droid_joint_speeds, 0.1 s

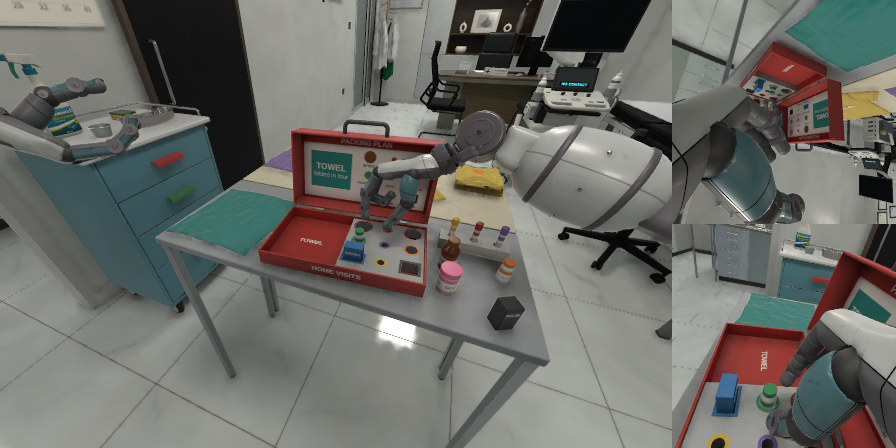R joints 109 57 -68 101 112 -57 -9, 744 -155 102, -20 36 -91, 64 75 16, 18, tips 21 31 153, 23 85 155, 9 54 90. L joints 101 73 -47 99 -36 59 -20, 778 318 337, 62 -73 28, 31 55 77, 52, tips 21 -22 153, 30 -94 155, 6 -94 154. Torso joints 276. Base. Head -6 36. Camera 266 -9 440, 80 -9 -59, -11 -99 0

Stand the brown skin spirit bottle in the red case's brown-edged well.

[0.00, 0.00, 0.01, 0.00, 0.00, -0.01, 0.00, 0.85, 0.000, 0.000, 0.000, 0.000, 0.000, 0.000, 0.000, 0.000, 0.000, 0.00, 0.01, 0.00, 0.01, 0.00, 0.00, 0.00, 0.56, 0.000, 0.000, 0.000, 0.000, 0.000, 0.000, 0.000, 0.000, 0.000, 0.000, 0.000, 0.000, 0.00, 0.00, 0.00]
